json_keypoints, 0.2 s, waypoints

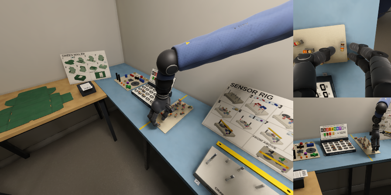R 533 -3 60, -1 0 -100, -65 76 1, 35, tips 0 -30 177, 15 28 178, -15 28 178. Camera 140 10 540, 77 13 -62, 16 -99 0
{"arm": {"points": [534.5, -3.4, 180.2, 551.4, -24.5, 60.1, 515.6, 17.7, 60.4], "thumb": [0.0, -29.6, 176.6], "index": [15.2, 28.5, 178.3], "middle": [-15.2, 28.0, 178.0]}}

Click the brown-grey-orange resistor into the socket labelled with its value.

{"arm": {"points": [534.2, -3.4, 171.2, 548.1, -21.0, 51.1, 518.3, 14.2, 51.3], "thumb": [0.0, -24.6, 176.6], "index": [15.2, 23.5, 178.3], "middle": [-15.2, 23.1, 178.0]}}
